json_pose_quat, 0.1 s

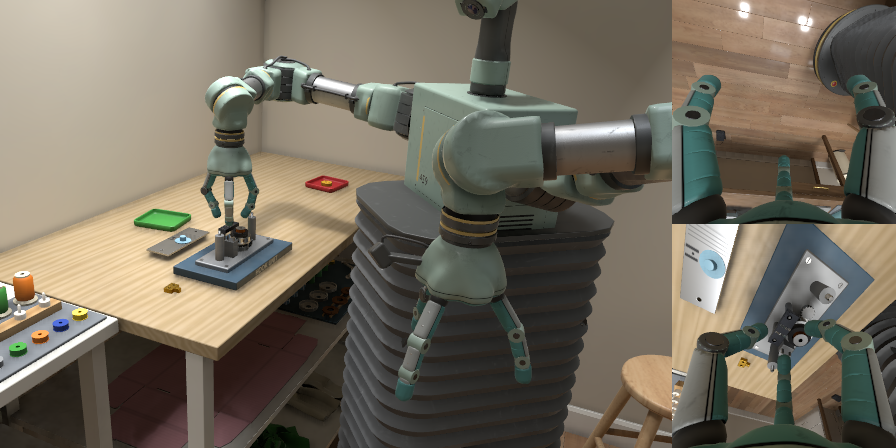R 436 -261 109, 0 0 -100, -78 63 0, 47, tips 0 -30 147, 31 17 147, -25 15 147. L 280 428 176, 0 0 -100, 0 -100 0, 142, tips 0 82 147, 71 -41 147, -71 -41 147. Base. Camera 599 954 555, -29 -89 -35, -96 29 6
{"right": {"position": [0.436, -0.261, 0.109], "rotation": [0.000, -0.430, 0.903, 0.001], "gripper": 0.047, "thumb": [0.000, -0.030, 0.147], "index": [0.031, 0.017, 0.147], "middle": [-0.025, 0.015, 0.147]}, "left": {"position": [0.280, 0.428, 0.176], "rotation": [0.001, 1.000, 0.000, -0.001], "gripper": 0.142, "thumb": [0.000, 0.082, 0.147], "index": [0.071, -0.041, 0.147], "middle": [-0.071, -0.041, 0.147]}, "base": [0.000, 0.000, 0.000]}

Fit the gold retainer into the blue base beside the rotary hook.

{"right": {"position": [0.463, -0.237, 0.129], "rotation": [0.000, -0.480, 0.877, 0.001], "gripper": 0.040, "thumb": [0.000, -0.028, 0.147], "index": [0.025, 0.014, 0.147], "middle": [-0.024, 0.014, 0.147]}, "left": {"position": [0.280, 0.428, 0.175]}}
